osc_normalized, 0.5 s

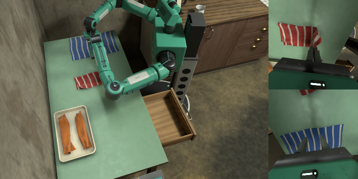R 617 -83 935, 3 0 -100, 95 32 3, 44. L 535 133 962, -2 -1 -100, -94 -33 2, 4. Base. Camera 298 1247 2139, -1 -60 -80, -100 -1 2

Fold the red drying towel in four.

[0.000, 0.000, 0.000, 0.000, 0.000, 0.000, 0.21, 0.306, 0.115, -0.177, -0.068, 0.184, 0.011, 0.89, 0.000, 0.000, 0.000]
